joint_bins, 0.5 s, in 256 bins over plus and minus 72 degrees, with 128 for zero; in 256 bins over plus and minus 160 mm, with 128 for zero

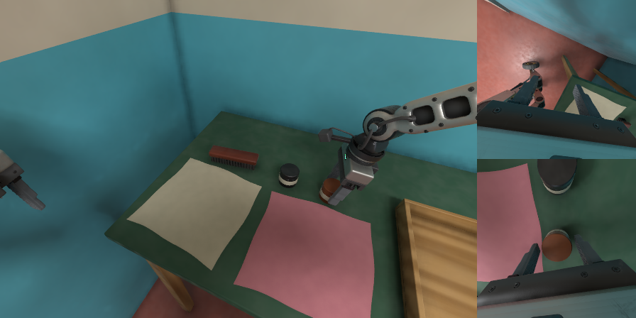R joints -65 144 29 94 -56 39 -45, 471 -241 40, 4 17 -98, 97 -26 0, 69. L joints 99 93 -96 128 92 -93 -69, 301 369 157, 0 0 -100, 97 -26 0, 69. Torso joints 419. Base. Camera 122 0 476, 72 0 -69, 1 -100 0

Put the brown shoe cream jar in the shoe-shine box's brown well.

130 128 128 129 128 129 128 97 128 128 128 128 128 128 128 160 128 128 128 128
